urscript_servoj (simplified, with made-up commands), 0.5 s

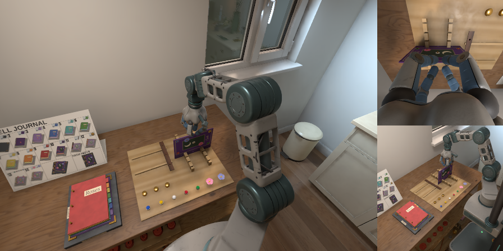R joints 54 -61 22 95 -1 61 -41, 566 -84 201, 3 1 -100, 66 75 3, 19, tips 0 -19 158, 19 0 157, 0 19 157, -19 0 158. Torso joints 577. Base. Camera 18 135 794, 69 -24 -69, -33 -94 0
servoj([0.9504, -1.0672, 0.3835, 1.6518, -0.0166, 1.0714, -0.7160])
rq_move(225)
set_thumb([0.000, -0.019, 0.158])
set_index([0.019, 0.000, 0.157])
set_middle([0.000, 0.019, 0.157])
set_ring([-0.019, 0.000, 0.158])
set_torso([0.577])
set_base([0.000, 0.000, 0.0000])

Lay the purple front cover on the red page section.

servoj([0.9769, -0.9742, 0.4410, 1.5906, -0.0162, 1.0718, -0.8346])
rq_move(226)
set_middle([0.000, 0.019, 0.158])
set_base([0.000, 0.000, 0.0003])
